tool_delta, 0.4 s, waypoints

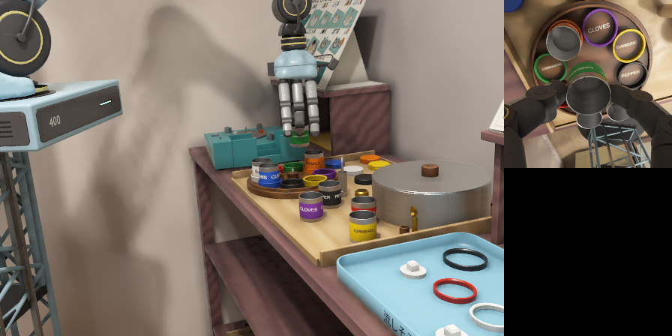R 93 250 1298, 0 100 -7, -2 -7 -100, 41, tips 0 -33 176, 30 94 176, 0 31 178, -30 107 171. Camera 402, -2 26 97, 100 7 0

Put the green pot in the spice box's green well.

R485445515500500488486t500512497i500500500m500483496r500500499
